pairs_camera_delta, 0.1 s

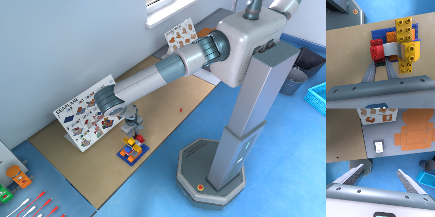R 510 -672 1450, 0 67 74, 81 -44 40, 128. L -178 186 1375, 0 67 74, -63 57 -52, 30. Base. Camera 1168, 0 -67 -74

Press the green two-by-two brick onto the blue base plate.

R: position x=-1 y=+0 z=+0 rotation rx=+0.1 ry=+0.0 rz=+0.0 | L: position x=+1 y=+1 z=+0 rotation rx=-0.1 ry=+0.1 rz=-0.1 grip=-10 | base forward=+0 left=+0 turn_left=+0.0
